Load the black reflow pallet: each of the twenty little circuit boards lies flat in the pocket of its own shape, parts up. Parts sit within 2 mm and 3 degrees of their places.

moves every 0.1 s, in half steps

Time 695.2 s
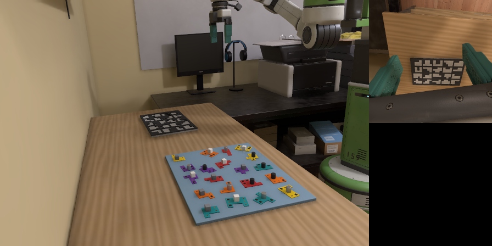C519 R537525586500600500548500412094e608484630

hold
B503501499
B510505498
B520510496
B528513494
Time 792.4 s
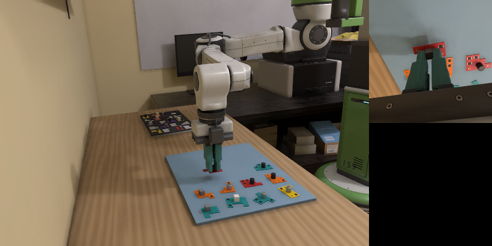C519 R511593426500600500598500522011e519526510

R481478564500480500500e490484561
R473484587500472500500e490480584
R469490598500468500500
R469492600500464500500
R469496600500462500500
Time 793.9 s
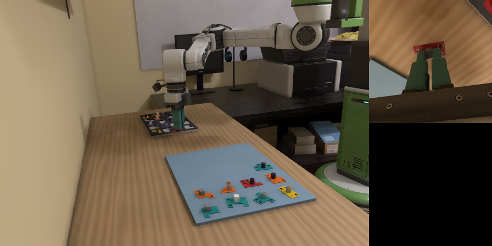C519 R487590500501600500540500592011e529519573

R469498598500462502500e537494559
R469500598500462502500e535498555
R467500598500464500500e534498548
R467502598502464500500e532498542
R469504598502462500500e530498537
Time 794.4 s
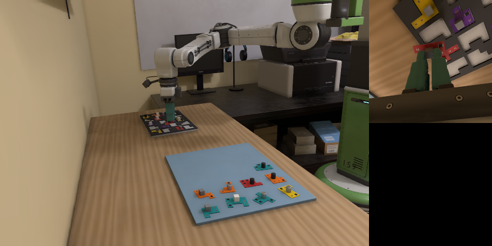C519 R479590526500600500507500600011e538518586

R469504598500462500500e529500535
R469506598500464500500e525502531
R470508594500464500500e522502524
R473512587502466500500e515504517
R479518565502476500500
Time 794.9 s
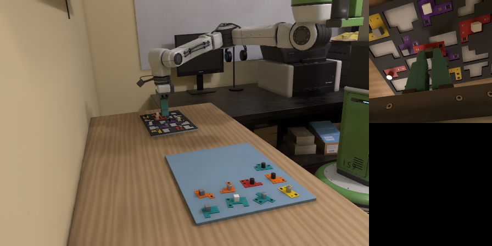C519 R472593550500600500476500597011e544519593

R487522542500484502500
R493516519
R499506506
hold
hold
hold
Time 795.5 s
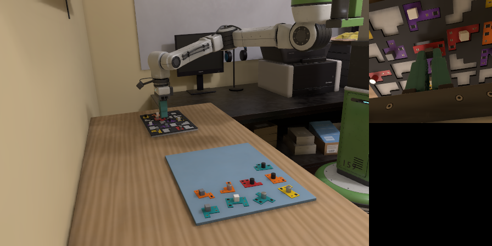C519 R470596554500600500471500596011e545521594

R502508500
R502516500
R502518500
R500514500
hold
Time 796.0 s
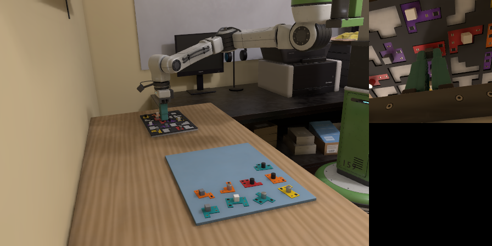C519 R471599554500600500471500596011e545523594

hold
hold
R500500500500500500510
R500500500500500500508
hold
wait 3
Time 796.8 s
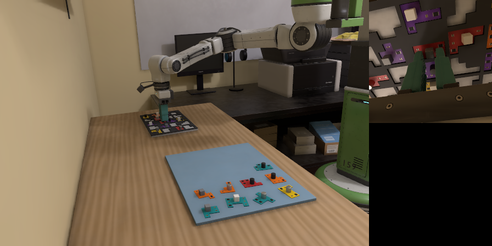C519 R471599554500600500471500596019e545523594

R500494500
R502478500
R502460498
R511460486e500470502
R524472465
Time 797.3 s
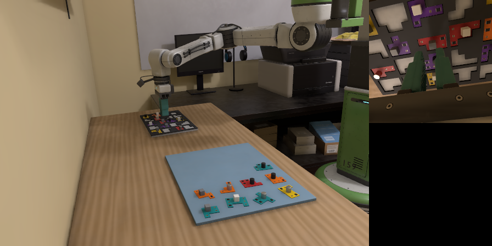C519 R472593552500600500471500596019e546520594

R543482438500502498500
R556486418
R563492405500504500500e495490495
R565496403e489492490
R567496404500504500500e483498483
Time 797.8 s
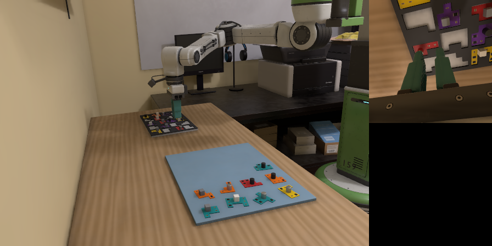C519 R485590532499600500474500596019e545517593

R565496403e477502478
R564498405498504498500e473502469
R564500405498504498500e469502466
R564500405500504500500e465504458
R565498403500504500500e460502449
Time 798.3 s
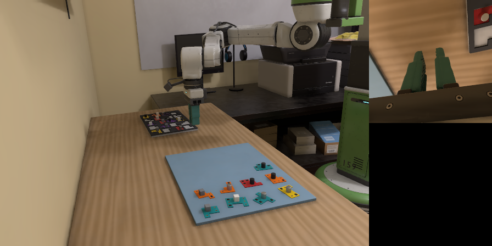C519 R504590505499600500477500597019e537517585

R565500403
R564498405498504500500
R564500405500504500500
R564500405500504500500
R565500403500504500500e460512414
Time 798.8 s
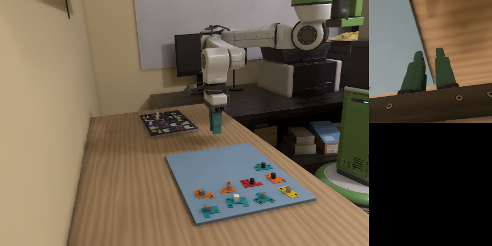C519 R521590480499600500481500598019e526520567

R566502406e463508407
R564502405500504498500e467510403
R564504405e472514398
R564504405498504500500e479514395
R564508405498504500500e485516394
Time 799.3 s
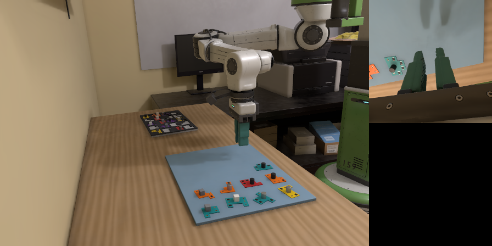C519 R538591455500600500484500599019e518523541

R562506409e492510393
R557514416500502500500
R543520436500502500500
R527520458
R513516482
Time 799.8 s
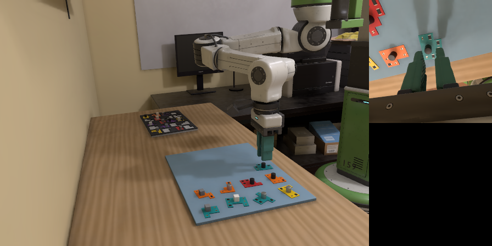C519 R549595438500600500486500599019e518527518

R505506495
hold
hold
R500514500500502500500
R500526500
R500526500
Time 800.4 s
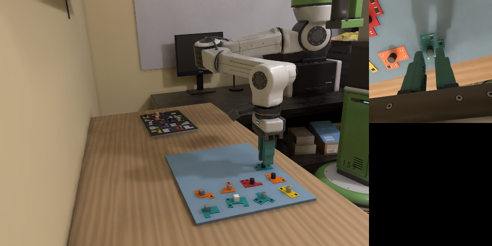C519 R549599438500600500487500599019e518530517

R500516500
hold
hold
hold
R500498502500500500488
hold
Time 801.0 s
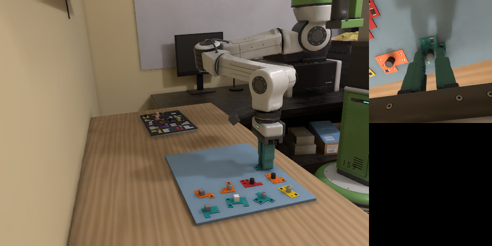C519 R549601438500600500487500599019e518531517

R502500500
hold
R500500500
hold
hold
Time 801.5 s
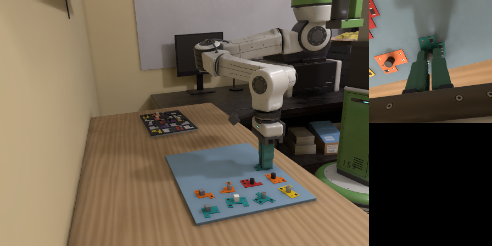C519 R549601438500600500487500599010e518531517

R500498500500500500496
R500486500
R502466500
R495456507500502500500
R482462521500506500500
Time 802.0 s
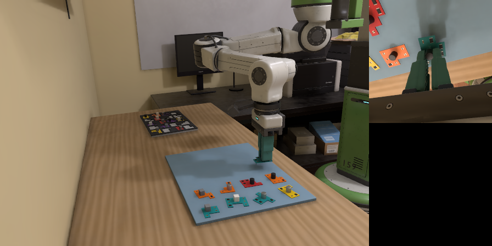C519 R549595438500600500487500599010e518528518

R463472540500514500500e495476552
R445482562500522500500e497478579
R431488576500528500500
R428492579500532500500
R426492579500534500500
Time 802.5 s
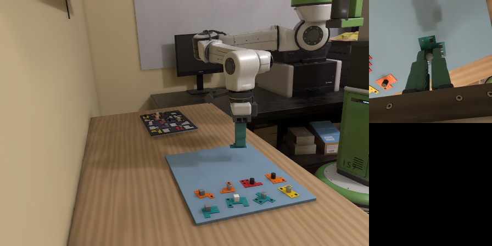C519 R535590454500600500507500600010e518524538

R426496579500534500500
R426498581502534500500e520494586
R428500581502534500500e523492581
R428498579500534500500e525492571
R428500579500534500500e527496569
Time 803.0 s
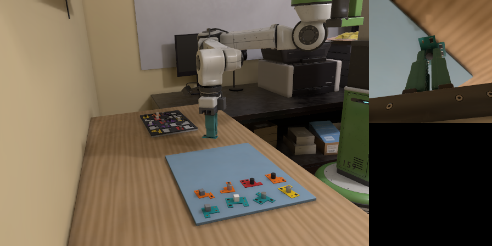C519 R513590477500600500540500591010e523523560

R426498579500534500500e526492561
R428500579502534500500
R428498579502534500500
R428500581500534500500
R426500581500534502500
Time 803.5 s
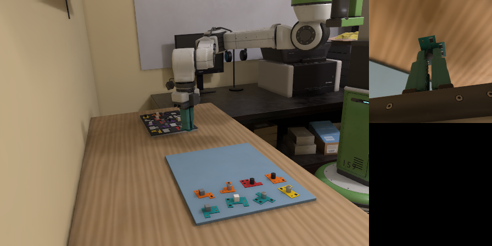C519 R494590498501600500567500575010e530522574

R426502579500534502500e519494532
R428502579502534500500
R428502579502534500500
R428502579500534500500
R428504579500534502500
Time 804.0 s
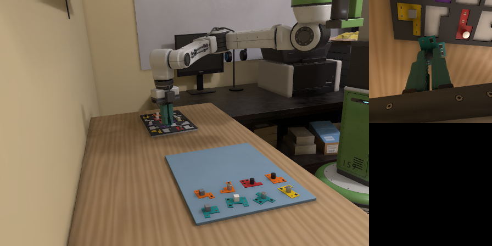C519 R475591519501600500586500551010e534523580

R428506577500532502500e502502502
R431510574502530500500e499500496
R443516561502526500500e495508491
R460524544500518500500e495516491
R478518525500510502500
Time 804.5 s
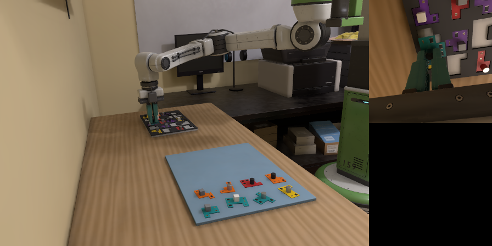C519 R461595535501600500595499530010e533525579

R490510509
hold
hold
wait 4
R502500498
hold
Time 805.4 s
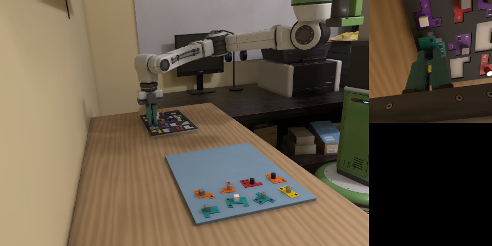C519 R460596535500600500596500529010e533526579

hold
hold
R500514500500502500500
R500526500
R502526498
R500514500
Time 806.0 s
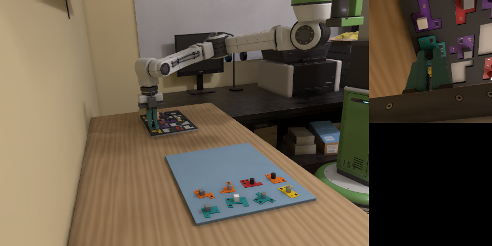C519 R460600535500600500596500529010e533528579

R500506500
hold
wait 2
R502500500500500500510
R502500500500500500508
hold
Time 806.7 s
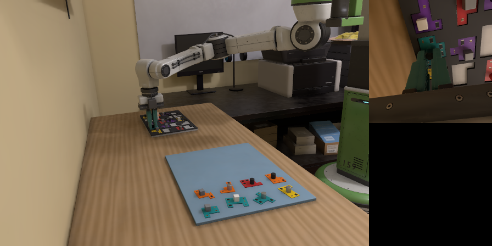C519 R460601535500600500596500529014e533529579

hold
R500488500
R500466500
R502456490
R509462473e496474497
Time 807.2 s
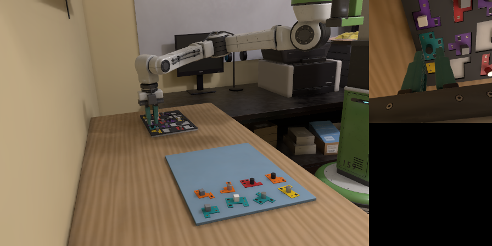C519 R461595534500600500596500528018e533526579

R517472446e490476488
R528480419
R533486400
R536492393500498500500
R536496394e475498455
